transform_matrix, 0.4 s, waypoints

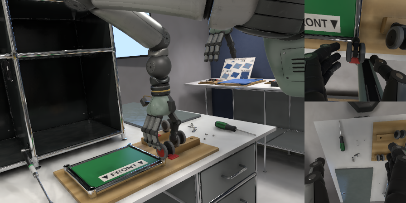R 455 -169 346, 0 0 -100, 0 100 0, 126, tips 0 -75 145, 23 74 147, 0 74 147, -23 74 147. L 433 188 106, 1 0 -100, -1 -100 0, 62, tips 0 40 145, 23 -39 147, 0 -39 147, -23 -39 147. Base. Camera -124 651 371, 78 -60 -19, -62 -78 -9
right matrix: -1.000 0.000 -0.003 0.455 0.000 1.000 0.000 -0.169 0.003 0.000 -1.000 0.346; gripper: 0.126; thumb: 0.000 -0.075 0.145; index: 0.023 0.074 0.147; middle: 0.000 0.074 0.147; ring: -0.023 0.074 0.147
left matrix: 1.000 -0.006 0.008 0.433 -0.006 -1.000 0.004 0.188 0.008 -0.004 -1.000 0.106; gripper: 0.062; thumb: 0.000 0.040 0.145; index: 0.023 -0.039 0.147; middle: 0.000 -0.039 0.147; ring: -0.023 -0.039 0.147
base: 0.000 0.000 0.000

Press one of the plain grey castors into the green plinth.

left matrix: 1.000 0.006 0.025 0.450 0.006 -1.000 0.003 0.147 0.025 -0.003 -1.000 0.147
